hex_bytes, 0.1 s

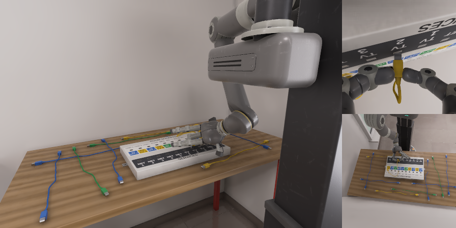R 101 336 841, -57 55 61, -82 -32 -47, 9, tips 0 -18 157, 30 125 157, 0 14 160, -30 126 156. Base. Camera 404, 0 23 97, 100 1 0

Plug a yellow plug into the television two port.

80680480582C7FD7C1FFF800800800800800800800800800800800800800800800
